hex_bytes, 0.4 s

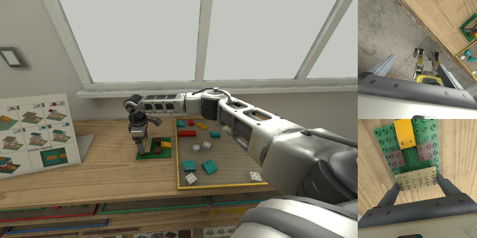R -166 420 400, 0 100 0, 7 0 -100, 95. L -347 61 41, 0 100 0, 84 0 54, 110. Base. Head -33 35. Camera 459, 0 57 82, 100 0 0

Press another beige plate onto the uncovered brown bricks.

7FF7FF806800800800075800800800800800800000800800800800800
